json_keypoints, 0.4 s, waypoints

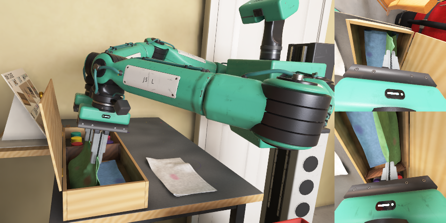R 686 115 113, 15 2 -99, 98 16 15, 2. L 659 281 112, 17 3 -99, 97 16 17, 2. Base. Camera 632 881 351, -22 -96 -20, -98 21 6
{"right": {"points": [667.9, 112.1, 231.4, 675.6, 112.9, 111.1, 697.1, 116.4, 114.5]}, "left": {"points": [638.9, 278.1, 230.7, 669.7, 283.0, 114.3, 648.0, 279.5, 110.6]}, "base": [0.0, 0.0, 0.000]}

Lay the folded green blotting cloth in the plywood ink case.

{"right": {"points": [640.1, 107.3, 202.3, 648.7, 108.2, 82.1, 668.2, 111.3, 85.2]}, "left": {"points": [609.9, 274.3, 202.4, 640.6, 279.0, 86.0, 619.6, 275.7, 82.3]}}
